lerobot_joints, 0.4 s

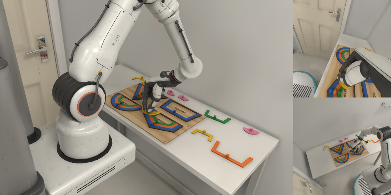R joints 4 31 114 27 71 -130, 459 118 69, -34 6 -94, 17 99 0, 0, tips 21 52 177, 23 79 179, 9 64 89, -14 61 80, -32 59 72. Torso joints 551. Base. Camera -235 -553 690, 62 60 -51, 71 -70 3
{"j1.pos": 3.8, "j2.pos": 31.2, "j3.pos": 114.1, "j4.pos": 26.7, "j5.pos": 70.6, "j6.pos": -129.6, "grip.pos": 0, "thumb_x.pos": 21.5, "thumb_y.pos": 52.3, "thumb_z.pos": 176.6, "index_x.pos": 22.7, "index_y.pos": 79.4, "index_z.pos": 178.7, "middle_x.pos": 9.0, "middle_y.pos": 63.8, "middle_z.pos": 89.3, "ring_x.pos": -14.1, "ring_y.pos": 60.9, "ring_z.pos": 79.7, "little_x.pos": -31.5, "little_y.pos": 59.2, "little_z.pos": 72.2, "t1.pos": 550.5, "forward.pos": 0.0, "left.pos": 0.0, "turn_left.pos": 0.0}

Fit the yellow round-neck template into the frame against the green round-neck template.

{"j1.pos": -7.6, "j2.pos": 31.2, "j3.pos": 114.0, "j4.pos": 38.2, "j5.pos": 63.0, "j6.pos": -123.4, "grip.pos": 0, "thumb_x.pos": 23.5, "thumb_y.pos": 62.9, "thumb_z.pos": 173.5, "index_x.pos": 24.8, "index_y.pos": 68.5, "index_z.pos": 174.7, "middle_x.pos": 8.9, "middle_y.pos": 63.9, "middle_z.pos": 90.0, "ring_x.pos": -14.2, "ring_y.pos": 60.3, "ring_z.pos": 80.0, "little_x.pos": -30.5, "little_y.pos": 59.1, "little_z.pos": 72.9, "t1.pos": 550.5, "forward.pos": 0.0, "left.pos": 0.0, "turn_left.pos": 0.0}
